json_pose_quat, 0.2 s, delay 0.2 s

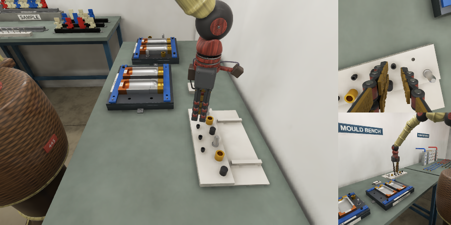R 687 110 88, -1 0 -100, 13 99 0, 24. Camera 629 -334 481, -7 74 -67, 100 9 -1
{"arm": {"position": [0.687, 0.110, 0.088], "rotation": [0.005, -0.065, -0.998, 0.000], "gripper": 0.024}}

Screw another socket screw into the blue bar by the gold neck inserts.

{"arm": {"position": [0.689, 0.107, 0.084], "rotation": [0.001, -0.039, -0.999, -0.001]}}
